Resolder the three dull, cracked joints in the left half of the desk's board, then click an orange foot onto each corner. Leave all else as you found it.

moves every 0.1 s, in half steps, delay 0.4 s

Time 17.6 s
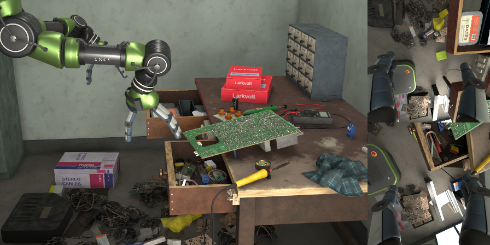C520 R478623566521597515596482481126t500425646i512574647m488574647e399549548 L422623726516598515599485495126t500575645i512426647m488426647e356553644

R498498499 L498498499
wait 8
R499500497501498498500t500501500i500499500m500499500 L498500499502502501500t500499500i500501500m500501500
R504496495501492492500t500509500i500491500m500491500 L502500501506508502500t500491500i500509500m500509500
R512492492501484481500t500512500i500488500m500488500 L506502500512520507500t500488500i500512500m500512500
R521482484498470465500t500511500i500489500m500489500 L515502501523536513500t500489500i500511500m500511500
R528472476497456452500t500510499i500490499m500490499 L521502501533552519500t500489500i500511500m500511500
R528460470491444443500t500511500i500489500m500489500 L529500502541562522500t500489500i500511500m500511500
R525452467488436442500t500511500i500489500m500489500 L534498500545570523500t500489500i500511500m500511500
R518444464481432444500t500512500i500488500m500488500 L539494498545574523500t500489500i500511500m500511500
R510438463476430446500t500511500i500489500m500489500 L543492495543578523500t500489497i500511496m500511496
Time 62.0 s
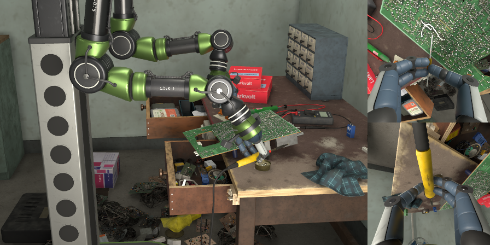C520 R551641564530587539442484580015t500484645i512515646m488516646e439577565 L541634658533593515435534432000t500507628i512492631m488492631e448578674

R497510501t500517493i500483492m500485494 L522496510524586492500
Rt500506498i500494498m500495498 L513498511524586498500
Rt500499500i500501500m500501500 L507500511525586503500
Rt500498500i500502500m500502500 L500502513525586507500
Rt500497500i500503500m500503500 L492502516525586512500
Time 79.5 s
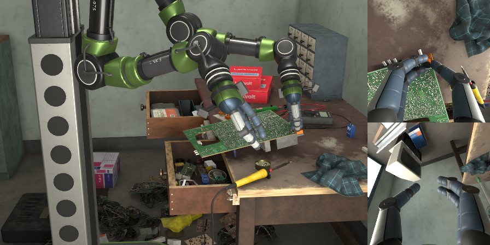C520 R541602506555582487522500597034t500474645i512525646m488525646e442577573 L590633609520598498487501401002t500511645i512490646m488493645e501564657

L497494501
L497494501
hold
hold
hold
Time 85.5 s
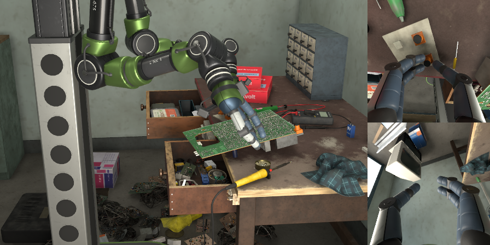C520 R541602506555582487522500597034t500474645i512525646m488525646e442577573 L543649691500600500510500400012t500515646i512485646m488486647e463578678

Lt500492497i500505498m500504498
Lt500487495i500508497m500508496
Lt500485493i500510496m500511495
L498498499i500510496
L497482501
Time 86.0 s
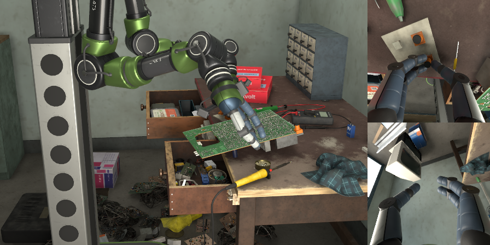C520 R541602506555582487522500597034t500474645i512525646m488525646e442577573 L543649691500600500509500400006t500512646i512488647m488490647e463578678

L499464502
L500440500
L497426492
L487424461
L475428424
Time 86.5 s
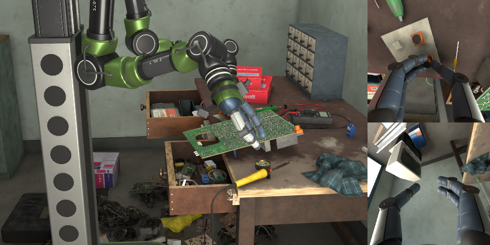C520 R541602506555582487522500597034t500474645i512525646m488525646e442577572 L543649691500600500509500400005t500511646i512489646m488489647e463578678

L464444386500502500500
L458460362501504498500
L454478350500508494500
L452492345501510492500
L450502344499512491500
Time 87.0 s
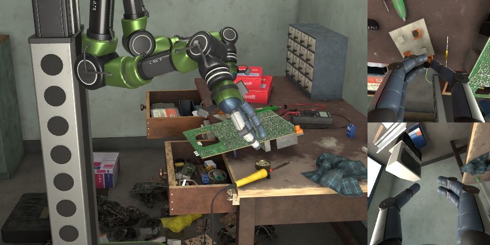C520 R541602506555582487522500597034t500474645i512525646m488525646e442577573 L542635685500600500509500400005t500511646i512489646m488489647e456579675

L450506342499514491500
L450510342499514491500
L450510342500514489500
L450512342500514489500
L450510342500514489500
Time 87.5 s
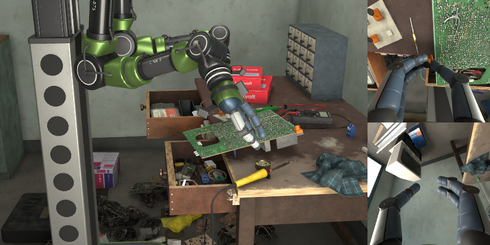C520 R541602506555582487522500597034t500474645i512525646m488525646e442577572 L533631655504600502504502400005t500511646i512489646m488489647e443578674

L450512342500514489500
L452512343499514491500
L454516355499512491500
L460522369498510493500
L466528393
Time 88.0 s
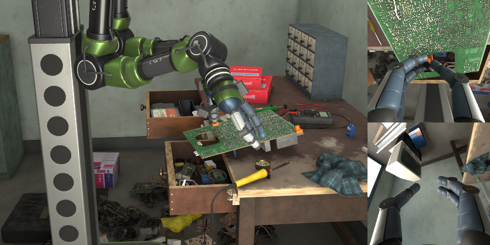C520 R541602506555582487522500597034t500474645i512525646m488525646e442577572 L524634624511599503494504400005t500511646i512489646m488489647e443578679

L473532413497504497500
L478534434
L483530449
L489520468
L494510483
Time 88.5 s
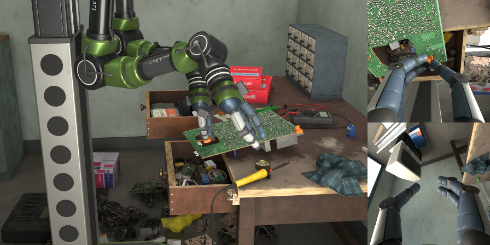C520 R541602506555582487522500597034t500474645i512525646m488525646e442577572 L516637599516599503488505401005t500511646i512489646m488489647e450578677

hold
hold
hold
hold
hold
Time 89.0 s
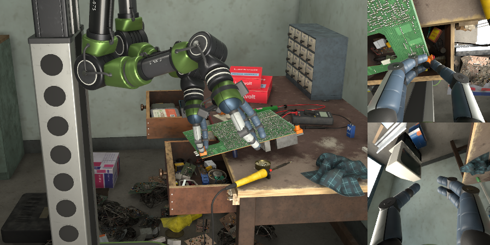C520 R541602506555582487522500597034t500474645i512525646m488525646e442577572 L513642589516599502487504401005t500511646i512489646m488489647e453579673

L499502502502496501500
L499506502504492500500
L497510501506488500500
L497512501506486500500
L499512502
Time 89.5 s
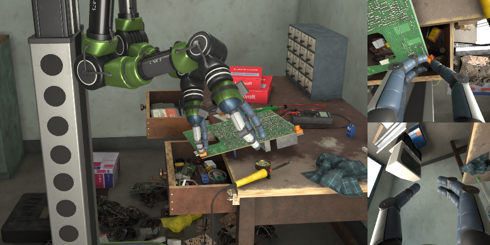C520 R541602506555582487522500597034t500474645i512525646m488525646e442577572 L513642589516599502487504401005t500511646i512489646m488489647e453579673

L500510504
L502508505
L503504508
L502504505
L500504504
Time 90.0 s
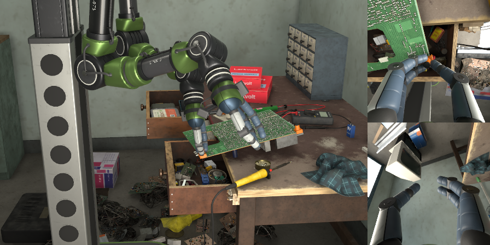C520 R541602506555582487522500597034t500474645i512525646m488525646e442577572 L513644589516599506494507400005t500511646i512489646m488489647e454579672

L499508502
L499508502
hold
hold
L499504502
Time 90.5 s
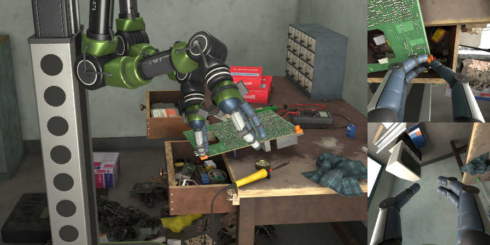C520 R541602506555582487522500597034t500474645i512525646m488525646e442577572 L514646590516599507495508400005t500510645i512489646m488489647e454579672

L499502502
L497500501
L497500501
L497498501
L497496501
